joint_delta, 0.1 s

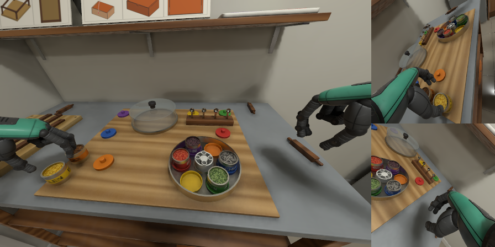R joints 109 82 -58 130 -89 81 -150, 472 -238 146, 1 0 -100, 94 34 1, 25, tips 15 27 124, 24 66 126, 6 67 125, -10 40 66, -21 39 60. L joints 116 109 -77 121 118 -74 -32, 416 377 89, 1 -1 -100, -70 72 -1, 59, tips 15 -10 124, 24 -84 125, 6 -84 125, -10 -40 66, -21 -39 60. Torso joints 93. Base. Camera 249 10 330, 81 10 -58, 10 -99 -4

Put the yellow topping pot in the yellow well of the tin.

R500500500500500500500501t500500500i500500500m500500500r500500501l500500499 L498503497466521473433501t500500500i500500500r500500500l500500500 B500500500
